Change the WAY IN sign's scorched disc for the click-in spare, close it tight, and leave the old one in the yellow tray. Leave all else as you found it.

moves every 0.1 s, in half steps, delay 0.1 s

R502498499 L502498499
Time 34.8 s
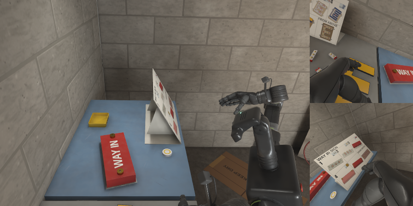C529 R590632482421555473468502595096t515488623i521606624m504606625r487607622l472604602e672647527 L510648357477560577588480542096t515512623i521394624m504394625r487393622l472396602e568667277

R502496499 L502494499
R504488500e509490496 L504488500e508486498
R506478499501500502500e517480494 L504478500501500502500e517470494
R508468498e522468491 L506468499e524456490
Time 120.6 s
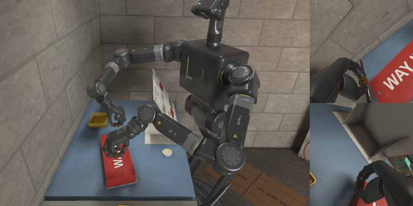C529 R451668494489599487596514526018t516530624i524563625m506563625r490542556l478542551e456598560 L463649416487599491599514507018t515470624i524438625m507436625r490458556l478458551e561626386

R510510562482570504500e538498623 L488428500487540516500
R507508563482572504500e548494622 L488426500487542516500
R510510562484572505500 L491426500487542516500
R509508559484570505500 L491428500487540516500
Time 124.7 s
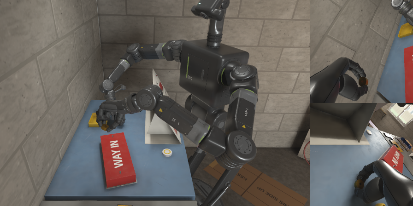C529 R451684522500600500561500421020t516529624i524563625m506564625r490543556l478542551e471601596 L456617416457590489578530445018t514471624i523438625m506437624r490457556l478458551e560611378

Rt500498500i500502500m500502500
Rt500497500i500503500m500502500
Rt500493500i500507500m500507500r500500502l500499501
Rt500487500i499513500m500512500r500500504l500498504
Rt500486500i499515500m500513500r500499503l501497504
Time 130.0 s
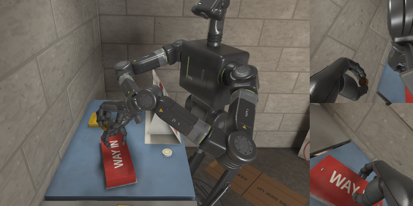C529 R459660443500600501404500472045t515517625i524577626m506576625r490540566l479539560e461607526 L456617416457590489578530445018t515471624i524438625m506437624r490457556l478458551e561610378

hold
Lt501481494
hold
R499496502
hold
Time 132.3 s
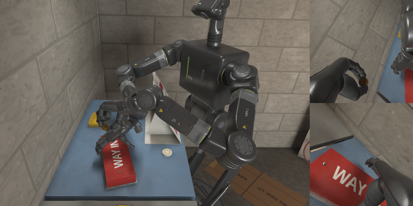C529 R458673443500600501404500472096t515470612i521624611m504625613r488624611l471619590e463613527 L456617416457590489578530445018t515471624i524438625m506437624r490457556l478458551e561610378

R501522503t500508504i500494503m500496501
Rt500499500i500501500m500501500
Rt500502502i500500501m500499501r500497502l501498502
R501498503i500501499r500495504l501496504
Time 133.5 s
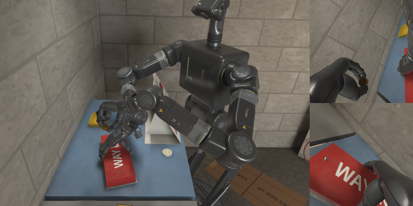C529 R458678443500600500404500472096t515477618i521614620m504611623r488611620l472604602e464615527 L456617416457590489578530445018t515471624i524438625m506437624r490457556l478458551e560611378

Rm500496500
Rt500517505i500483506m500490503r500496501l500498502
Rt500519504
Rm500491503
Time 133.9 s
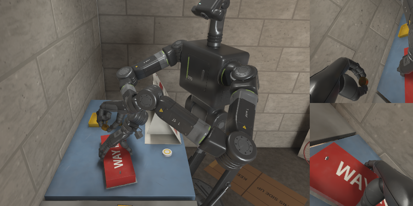C529 R458679443500600500404500472096t515481619i521614619m504612621r488613619l471607601e464616527 L457617416457590489578530445018t513470624i524438625m507436625r490457556l478458551e560611378

R501500503r500497501
Lt503481494m499511495
hold
Rt499518505l500499500
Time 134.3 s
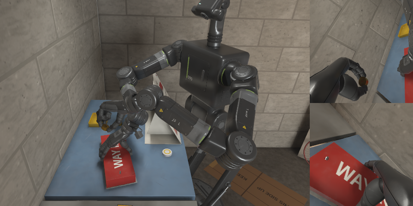C529 R458678443499600500404499472096t516482619i521614620m504612622r487612619l472604602e464616527 L457617416457590489578530445018t513470624i524438625m507436625r490457556l478458551e560611378

hold
hold
R501474503
R501446503
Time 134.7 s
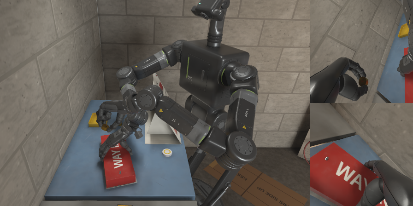C529 R458678443500600500404499472096t515481619i521614620m504612622r487612619l472603602e464615527 L456617416457590489578530445018t514470624i524438625m506437624r490457556l478458551e560611378

R499420502
R500412504e484456500
R500408513500498500500t498519504r501497501e481450510
R497408526500492500500e477448526
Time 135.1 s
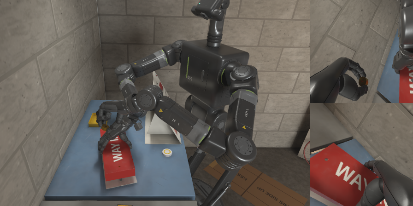C529 R458666443500600500404500472096t515481620i521614620m504612623r487612619l472603602e462610527 L456617416457590489578530445018t514470624i524438625m506437624r490457556l478458551e560611378

R492424557500484500500
R488444589500474500500
R485462612500468500500
R483474623500464500500
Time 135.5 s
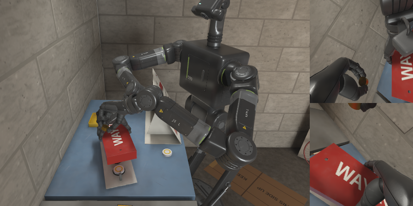C529 R457652453500600500407499463096t515482620i521614620m504612623r488613619l472603602e457602539 L456617416457590489578531445018t514470624i524438625m506437624r490457556l478458551e561611378

R484482626501462498500e506470660
R485484624501462498500e522468660
R485490624500462500500t497517504m500490502e540470661
R484498621500462500500e556472653
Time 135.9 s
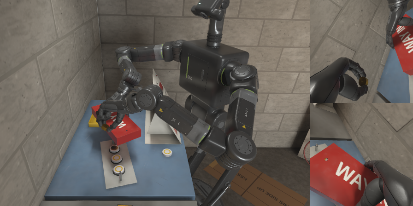C529 R454648477500600500420500440096t515482620i521614620m504612623r488613619l472603602e458597570 L456617416457590489577530445018t514470624i524438625m506437624r490457556l478458551e561610378

R483506623500462500500e570470647
R483510623500464500500
R483518623500464500500
R484522621500464500500
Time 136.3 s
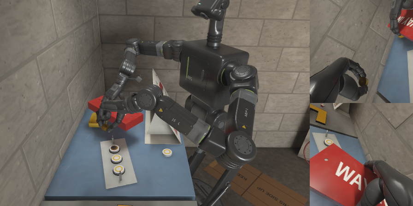C529 R451649501500600499438499422096t515482620i521614620m504612623r488612619l472603602e471591599 L456617416457590489578530445018t514470624i524438625m506437624r490457556l478458551e560611378

R483526618500464500500
R484528617500464500500
R484534617502462501500
R485536615502464501500
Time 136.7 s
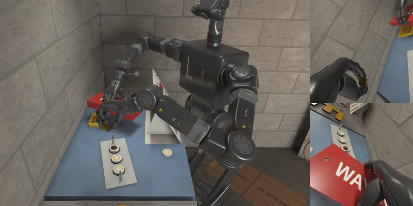C529 R448655525500600499458499409096t515482620i521614620m504612623r488613619l472603602e488587616 L456617417457590489578530445018t514470624i524438625m506437624r490457556l478458551e560611378

R486538613500464500500
R486540613500464500500
R488540610500464500500
R487538604499466502500
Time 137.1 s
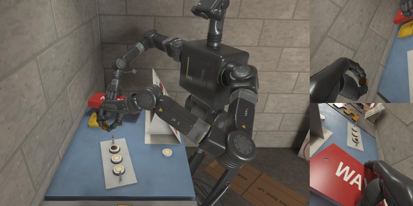C529 R445663547500600499481499402096t515482620i521614620m504612623r488612619l472603602e497584621 L456617417457590489578530445018t514470624i524438625m506437624r490457556l478458551e560611378

R491532584499472502500
R492524564500478500500
R498512533502488501500
Rt497516504 Lt503481495i498510497
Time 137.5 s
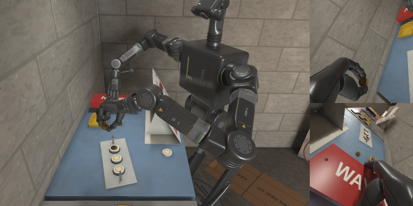C529 R443670565500600498500498400096t515482620i521614620m504612623r488613619l472603602e498584622 L456617417457590489578530445018t514470624i524438625m506437624r490457556l478458551e560611378

hold
R503496499
hold
R500506500501500498500
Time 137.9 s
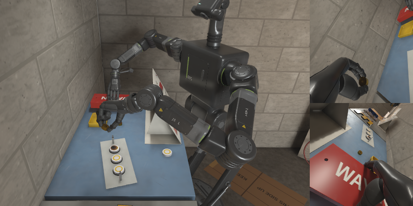C529 R442671567500600499502499400096t514481620i521614620m504612623r488612619l472603602e498584622 L456617417457590489578530445018t515471625i524438625m506437624r490457556l478458551e560611378

R501520498500500496500
R502530496
R504532497t499516504r500497501
R503526499500500500500
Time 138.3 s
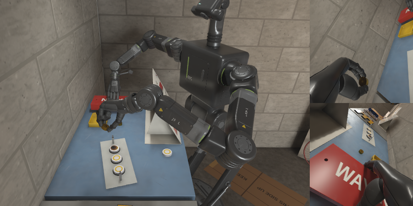C529 R442675567502600499502499400096t514481620i521614620m504612623r488612619l472603602e495586620 L456617417457590489578530445018t515471625i524438625m506437624r490457556l478458551e560611378

R503518499
R503510499
hold
hold
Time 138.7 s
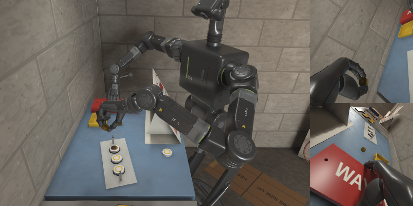C529 R442679567503600499502499400096t515481620i521614620m504612623r488612619l472603602e493587619 L456617417457590489578530445018t515471625i524438625m506437624r490457556l478458551e560611378

R503500499t499512503i499487505m500492502l501499501
Rt500504501i500496502m500497501r500499500l500500501
Rt500499500i500500499m500501500r500501500l500501500 Lt502480493m500509496
Rt500498499i500500499m500501499r500501499l500502498
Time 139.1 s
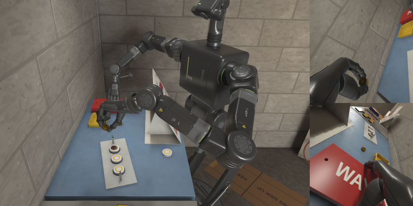C529 R442680567502600499502499400096t515481619i521615619m504613623r488613618l472604603e493587619 L456617417457590489578530445018t515471625i524438625m506437624r490457556l478458551e560611378

Rt500498498i500501499m500502498r500502499l500503498
Rt500498498i500502499m500502498r500502498l499505497
Rt500496498i500505497m500506496r500506496l500506496
Rt498491494i500509493m500510492r500509493l499514488
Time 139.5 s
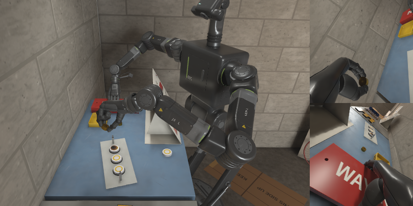C529 R442680567502600499502499400096t515478617i521617618m504615621r488615617l472606601e493587619 L456617417457590489578530445018t515471624i524438625m507437624r490457556l478458551e560611378

Rt497492495i500506494r500508494l499512489
Rt499495496i500503497r500505496l499510491
Rt502499499m500501499
hold
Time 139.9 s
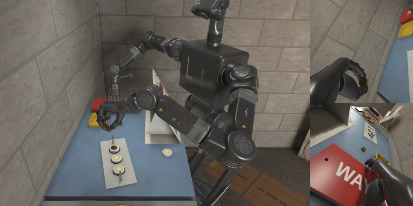C529 R442680567502600499502499400096t513469612i521624612m504625613r487624610l471617592e493587619 L456617417457590489578530445018t515471624i524438625m507437624r490457556l478458551e560611378

hold
Rl500502498
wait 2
R501494498
R501474498
R503450495500498500500
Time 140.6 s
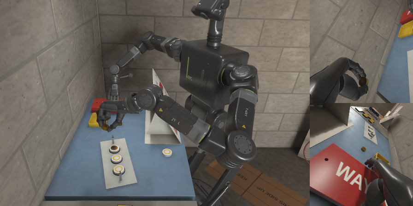C529 R442680567502600499502499400096t515469612i521624612m504624613r487625610l471620589e493587619 L456617417457590489578530445018t515471624i524438625m507437624r490457556l478458551e560611378

R507440474499490502500
R513446448499480506500 Lt501480494
R515464417499470511500
R519480399499464515500
